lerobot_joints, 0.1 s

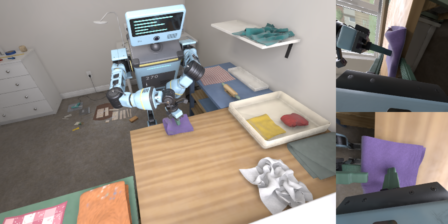R joints 114 14 -82 85 83 -83 -40, 541 20 777, 0 21 -98, 94 33 8, 0. L joints 132 -10 -138 122 20 -114 58, 473 13 775, 99 -1 -17, -17 1 -99, 46. Torso joints 283. Base. Camera 1281 -173 1488, -77 14 -63, 25 97 -8
{"right_j1.pos": 114.3, "right_j2.pos": 13.9, "right_j3.pos": -82.1, "right_j4.pos": 85.4, "right_j5.pos": 83.3, "right_j6.pos": -83.0, "right_j7.pos": -39.6, "right_grip.pos": 0, "left_j1.pos": 131.7, "left_j2.pos": -10.2, "left_j3.pos": -138.0, "left_j4.pos": 121.6, "left_j5.pos": 20.2, "left_j6.pos": -114.0, "left_j7.pos": 58.4, "left_grip.pos": 41, "t1.pos": 282.8, "forward.pos": 0.0, "left.pos": 0.0, "turn_left.pos": 0.0}

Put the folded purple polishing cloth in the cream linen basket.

{"right_j1.pos": 114.1, "right_j2.pos": 14.4, "right_j3.pos": -82.1, "right_j4.pos": 87.1, "right_j5.pos": 83.2, "right_j6.pos": -83.2, "right_j7.pos": -38.4, "right_grip.pos": 0, "left_j1.pos": 131.8, "left_j2.pos": -10.0, "left_j3.pos": -137.9, "left_j4.pos": 121.8, "left_j5.pos": 20.2, "left_j6.pos": -113.9, "left_j7.pos": 58.3, "left_grip.pos": 41, "t1.pos": 282.7, "forward.pos": 0.1, "left.pos": 0.0, "turn_left.pos": 0.0}
